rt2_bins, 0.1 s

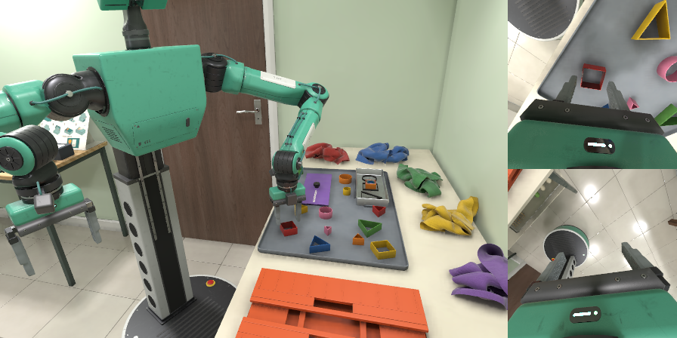R 382 -410 280, 0 0 -100, 0 -100 0, 110. L 433 215 55, 0 -1 -100, 53 85 0, 59. Base. Camera 1008 -503 640, -65 65 -39, 73 69 -7

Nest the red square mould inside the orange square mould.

0 128 128 128 128 128 128 0 128 128 123 128 128 128 117 128 128 128
